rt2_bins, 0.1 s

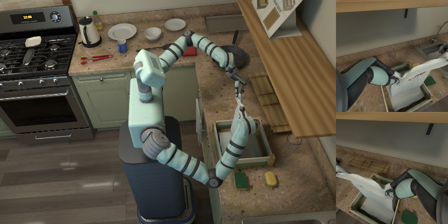R 479 -116 1287, -23 63 -74, 95 0 -30, 0, tips 13 35 105, 18 42 105, 4 39 105. L 478 87 1288, -23 -62 -75, -96 0 30, 0, tips 14 -35 105, 19 -43 106, 5 -40 105. Base. Camera 116 -968 2421, -2 65 -76, 100 -5 -7

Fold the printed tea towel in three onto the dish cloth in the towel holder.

0 134 129 122 127 127 128 254 128 128 128 128 128 128 128 128 128 134 128 122 128 128 127 255 128 128 128 128 128 128 128 128 128 128 128 128
